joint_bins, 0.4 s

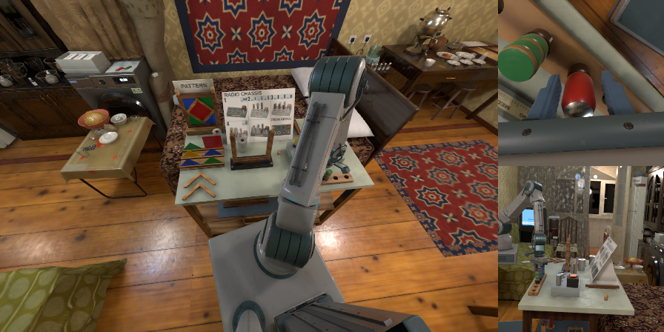R joints 36 40 -22 121 35 25 61, 312 -343 55, 0 0 -100, -57 82 0, 46. Torso joints 545. Base. Camera -7 126 767, 56 -19 -81, -33 -95 0

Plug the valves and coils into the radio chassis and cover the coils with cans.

127 128 128 128 128 127 129 19 128 128 128 128
